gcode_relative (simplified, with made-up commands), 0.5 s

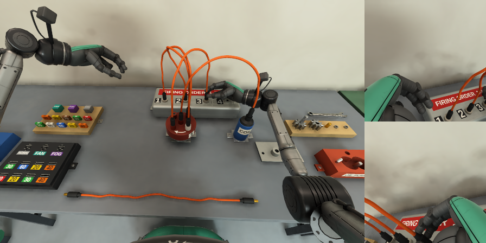R 605 -91 112, -17 96 -22, 99 17 0, 8, tips 15 35 124, 25 57 125, 6 60 125, -10 43 56, -22 42 51. L 552 224 238, -3 -72 -70, -100 8 -3, 23, tips 15 -28 124, 24 -66 125, 6 -66 125, -10 -40 66, -21 -39 59. Base. Camera 109 3 498, 66 2 -75, 3 -100 0

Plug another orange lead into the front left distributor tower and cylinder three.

T1 G91 G1 X-0.9 Y0.6 Z0.3 A0.0 B0.0 C0.0 S20.2
T1 M100 (thumb) -2.3 -31.5 10.6
T1 M100 (index) 2.2 20.5 5.1
T1 M100 (middle) 0.5 15.4 5.6
T1 M100 (ring) 0.2 -1.9 6.5
T1 M100 (little) 0.2 -2.4 9.0
T2 G91 G1 X0.0 Y0.0 Z0.0 A0.0 B0.0 C0.0 S22.8
